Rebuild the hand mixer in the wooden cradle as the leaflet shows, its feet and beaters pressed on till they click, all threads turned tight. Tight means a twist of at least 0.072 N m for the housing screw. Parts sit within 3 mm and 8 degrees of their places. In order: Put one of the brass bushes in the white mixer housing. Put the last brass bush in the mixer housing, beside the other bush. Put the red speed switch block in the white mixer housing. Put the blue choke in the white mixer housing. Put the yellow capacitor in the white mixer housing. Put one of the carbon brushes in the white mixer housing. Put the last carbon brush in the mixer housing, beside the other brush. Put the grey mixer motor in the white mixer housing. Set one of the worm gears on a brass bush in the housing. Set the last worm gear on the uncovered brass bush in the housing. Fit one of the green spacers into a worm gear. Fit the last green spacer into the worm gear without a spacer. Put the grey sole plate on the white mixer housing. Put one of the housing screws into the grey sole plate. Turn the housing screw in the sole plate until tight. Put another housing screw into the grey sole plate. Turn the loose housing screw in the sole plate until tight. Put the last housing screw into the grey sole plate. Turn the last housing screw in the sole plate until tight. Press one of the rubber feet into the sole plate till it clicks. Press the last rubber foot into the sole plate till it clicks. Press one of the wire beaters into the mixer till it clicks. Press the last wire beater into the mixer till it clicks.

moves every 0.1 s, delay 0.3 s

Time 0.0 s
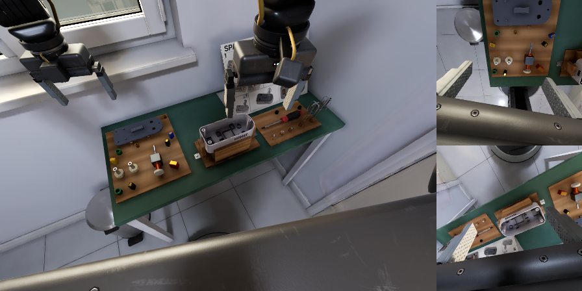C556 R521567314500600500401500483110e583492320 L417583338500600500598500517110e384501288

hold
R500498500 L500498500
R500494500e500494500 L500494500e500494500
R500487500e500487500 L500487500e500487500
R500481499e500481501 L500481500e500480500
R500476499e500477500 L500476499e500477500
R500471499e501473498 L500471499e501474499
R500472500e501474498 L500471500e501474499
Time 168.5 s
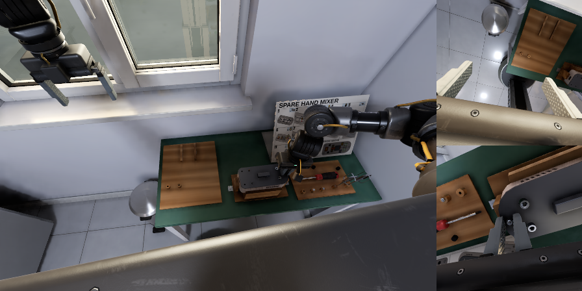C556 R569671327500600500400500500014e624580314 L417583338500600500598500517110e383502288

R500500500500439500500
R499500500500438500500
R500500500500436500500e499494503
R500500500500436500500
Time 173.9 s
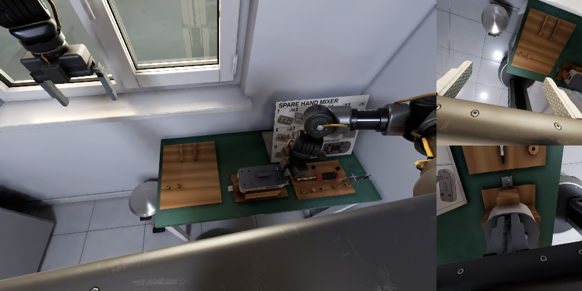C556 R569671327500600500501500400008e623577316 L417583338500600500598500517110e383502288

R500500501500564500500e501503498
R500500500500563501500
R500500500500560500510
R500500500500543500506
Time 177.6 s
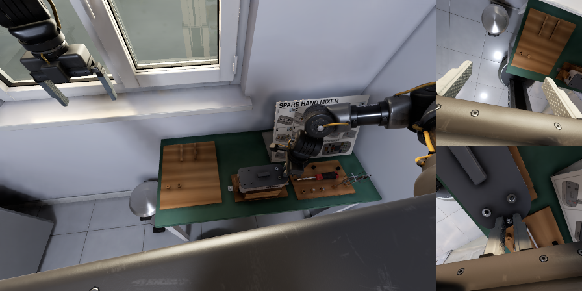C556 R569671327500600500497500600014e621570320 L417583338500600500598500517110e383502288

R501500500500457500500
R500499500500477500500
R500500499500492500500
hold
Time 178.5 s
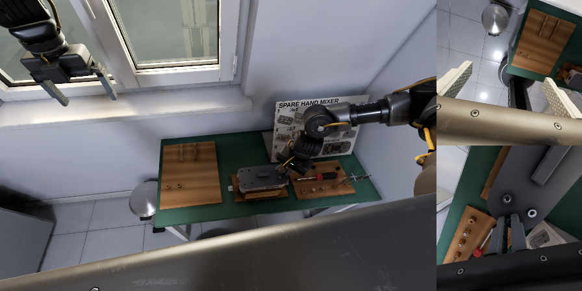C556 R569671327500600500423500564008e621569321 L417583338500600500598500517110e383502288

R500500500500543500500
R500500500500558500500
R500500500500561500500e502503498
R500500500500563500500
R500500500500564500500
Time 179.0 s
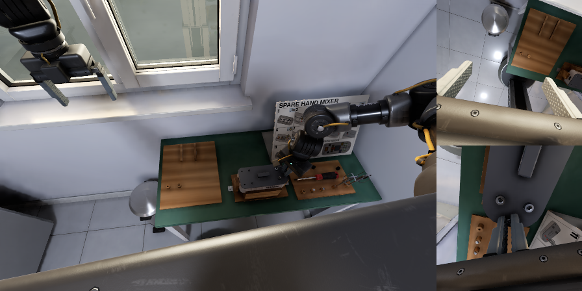C556 R569671327500600500460500591008e621570320 L417583338500600500598500517110e383502288

R500500500500564500500
R500500500500563500500e502503498
R500500500500562500500
R500500500500563500500
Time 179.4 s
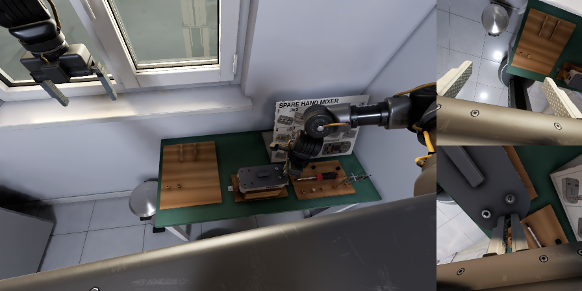C556 R569671327500600500544500590008e622572319 L417583338500600500598500517110e383502288

R500500500500564500500
R500500500500563500500e503502498
R500500500500563500500
R500499500500564500500
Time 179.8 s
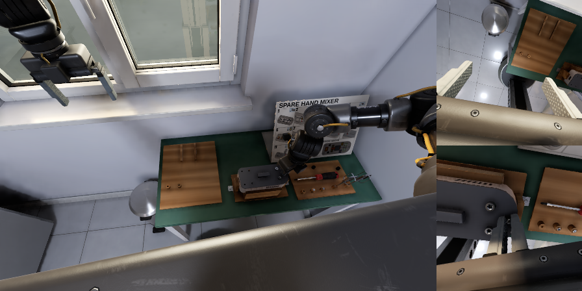C556 R569671327500600500596500527008e622574318 L417583338500600500598500517110e383502288

R500499500500563500500
R500499500500564500500e502502498
R500499500500563500500
R500499500500563500500
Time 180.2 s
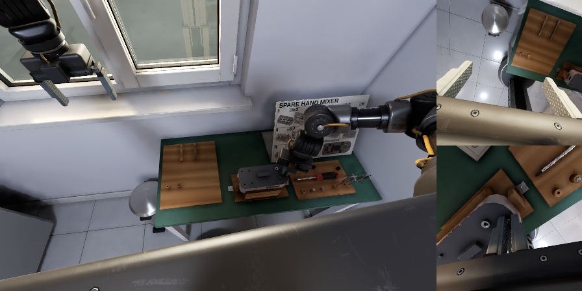C556 R569671327500600500583500444008e623575317 L417583338500600500598500517110e383502288

R500499500500563500500
R500499500500563500500e501503498
R500499500500563500500
R500499499500563500500
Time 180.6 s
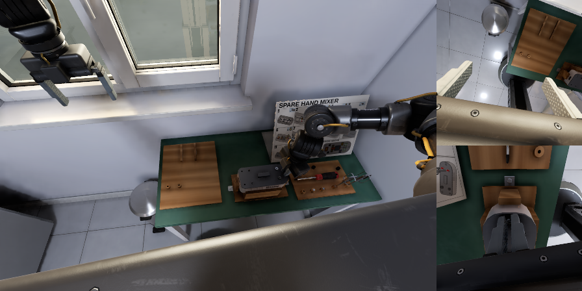C556 R569671327500600500512500401008e623577316 L417583338500600500598500517110e383502288

R500499499500564500500
R500499499500563500500e500502499
R500499500500564500500
R500499500500560500510
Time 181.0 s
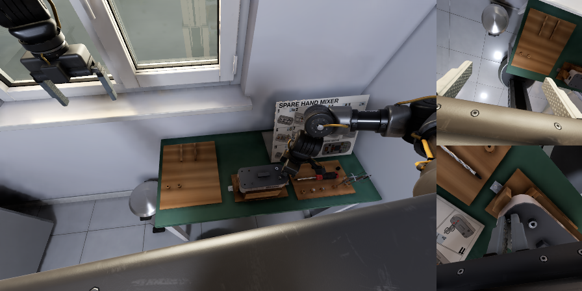C556 R569671327500600500433500426008e624579315 L417583338500600500598500517110e383502288

R500499500500543500506
R500499500500524500500
hold
hold
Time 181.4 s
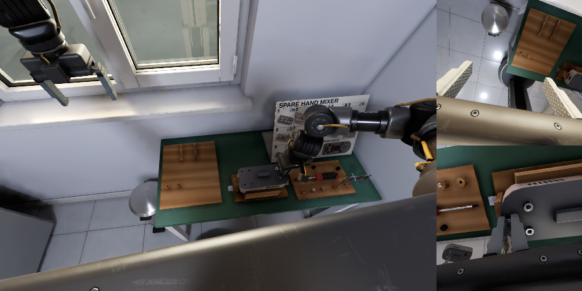C556 R569671327500600500400500493018e624580314 L417583338500600500598500517110e383502288

hold
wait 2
R500500499500479500500
R500500500500456500500e500496502
R500500500500440500500
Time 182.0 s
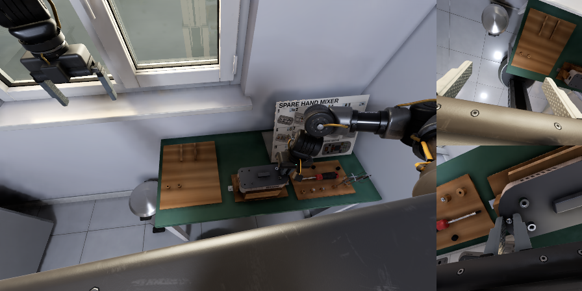C556 R569671327500600500400500501014e624580314 L417583338500600500598500517110e383502288

R500500500500437500500
R499500499500437500500e500496502
R500500500500436500500
R500499500500435500500
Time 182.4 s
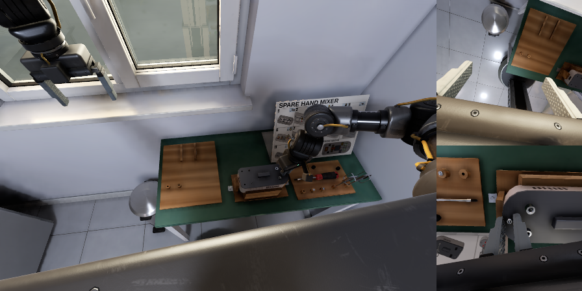C556 R569671327500600500416500446014e624579315 L417583338500600500598500517110e383502288

R500500500500436500500e499495503
R500500500500435500500
R500500500500436500500
R500499500500436500500
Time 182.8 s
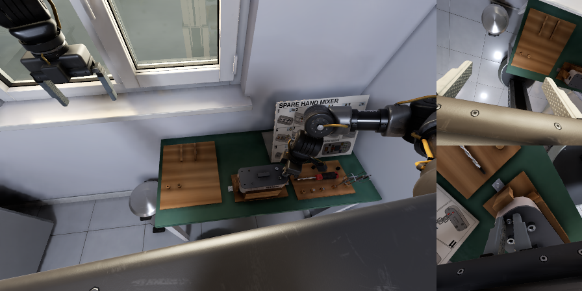C556 R569671327500600500488500401014e623577316 L417583338500600500598500517110e383502288

R500500500500435500500e499495503
R500500500500435500500
R500500500501435500500
R500499500500436500500e499494503
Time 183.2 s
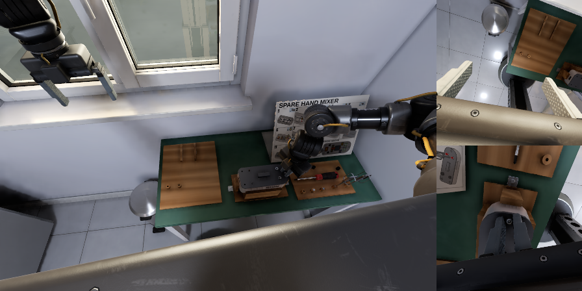C556 R569671327500600500568500426014e623575317 L417583338500600500598500517110e383502288

R500500499500435500500
R499499500500435500500
R500500499500436500500
R500500500500436500500e499494503
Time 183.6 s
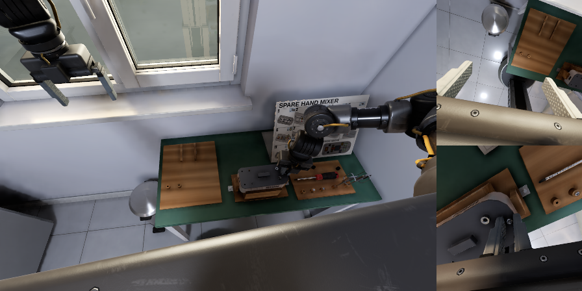C556 R569671327500600500600500505014e622573318 L417583338500600500598500517110e383502288

R500500500500436500500
R499499500500436501500
R500500499500436500500
R500500500500435500500
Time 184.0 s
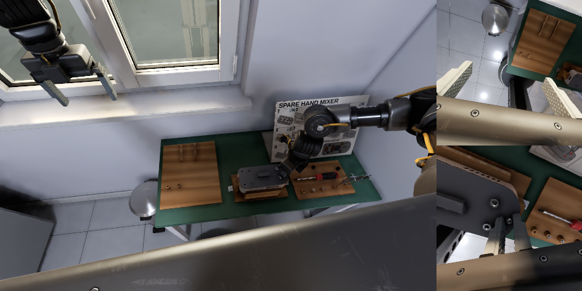C556 R569671327500600500560500580014e622572319 L417583338500600500598500517110e383502288

R500500500500435500500e497494504
R500499500500435500500
R500499500500439500486
R500500500500456500500
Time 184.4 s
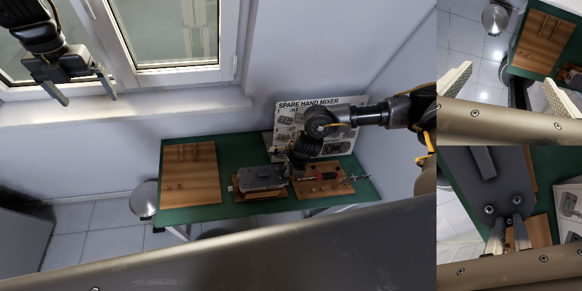C556 R569671327500600500478500597014e621570320 L417584338500600500598500517110e383502288

R500500500500476500500
R500500500500491500500
hold
hold
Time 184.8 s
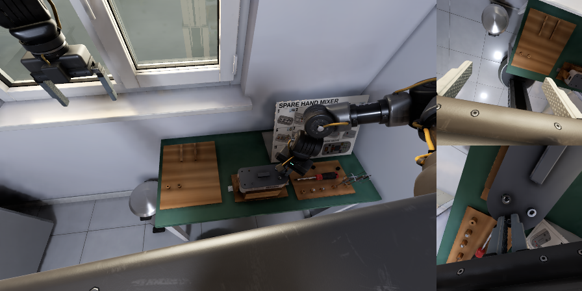C556 R569671327500600500420500560007e621569320 L417584338500600500598500517110e383502288

hold
hold
R500500500500522500500
R500500500500545500500e501502499
R500500500500561500500
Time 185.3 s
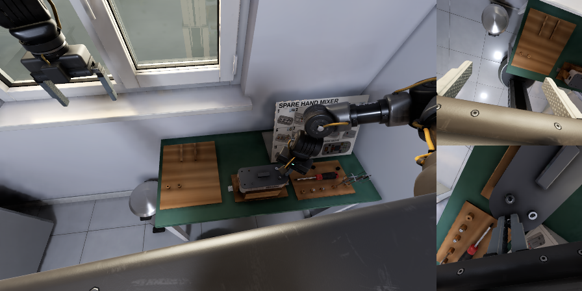C556 R569671327500600500417500556007e621569320 L417584338500600500598500517110e383502288

R500500500500563500500
R500500500500565500500
R500500500500566500500e502503498
R500500500500567500500
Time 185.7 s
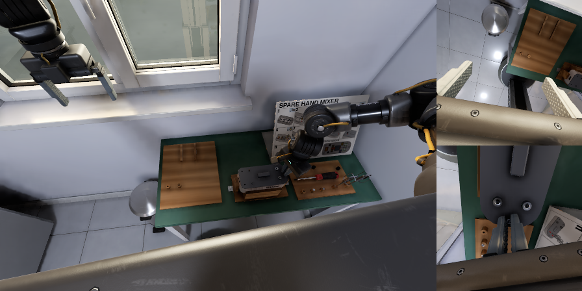C556 R569671327500600500473500596007e621570320 L417583338500600500598500517110e383502288

R500500499500566500500
R500500499500566500500
R500500499500566500500e502503498
R500500500500565500500
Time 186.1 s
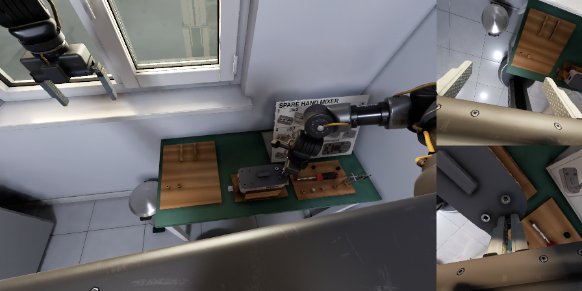C556 R569671327500600500558500581007e622572319 L417583338500600500598500517110e384502288

R500500499500566500500
R500500499500566500500
R500500500500565501500
R500500500500565501500e501502498
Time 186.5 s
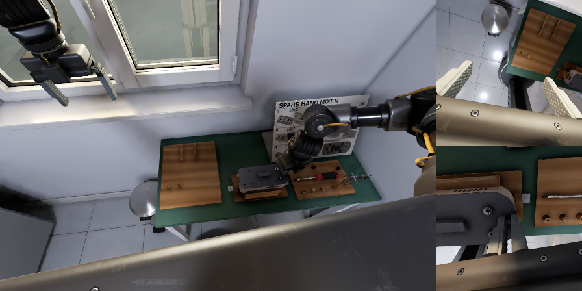C556 R569671327500600500600500505007e622574318 L417583338500600500598500517110e383502288

R499500500500566500500
R499500500500566500500
R499500500500565500500
R499500500500566501500
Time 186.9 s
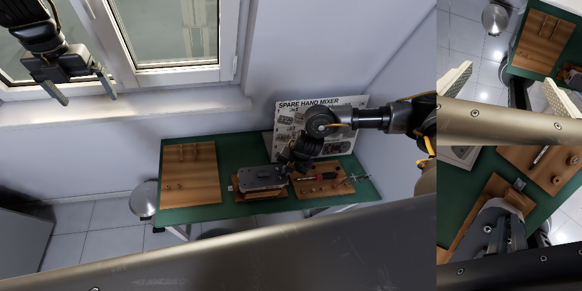C556 R569671327500600500567500425007e623575317 L417583338500600500598500517110e383502288

R500500500500566501500e501503497
R500500500500566500500
R500500501499563500500
R500500500500497500500
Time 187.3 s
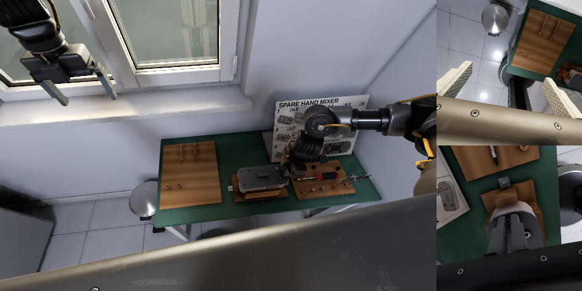C556 R569671326500600500484500401007e624577315 L417583338500600500598500517110e383502288

hold
hold
hold
hold
